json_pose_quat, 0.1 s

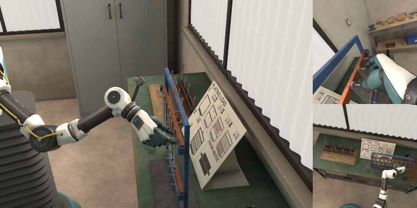R 575 -671 1090, 79 -25 -56, -29 -96 1, 18, tips 15 24 124, 15 70 125, 7 43 71, -10 39 62, -22 40 57. Base. Camera 233 -1423 1681, 31 81 -49, 93 -38 -3
{"arm": {"position": [0.575, -0.671, 1.090], "rotation": [0.074, 0.874, -0.127, 0.464], "gripper": 0.018, "thumb": [0.015, 0.024, 0.124], "index": [0.015, 0.070, 0.125], "middle": [0.007, 0.043, 0.071], "ring": [-0.010, 0.039, 0.062], "little": [-0.022, 0.040, 0.057]}, "base": [0.000, 0.000, 0.000]}

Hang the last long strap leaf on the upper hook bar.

{"arm": {"position": [0.560, -0.667, 1.093], "gripper": 0.017, "thumb": [0.016, 0.023, 0.124], "index": [0.015, 0.070, 0.126], "middle": [0.006, 0.043, 0.073], "ring": [-0.010, 0.039, 0.065], "little": [-0.022, 0.040, 0.058]}}
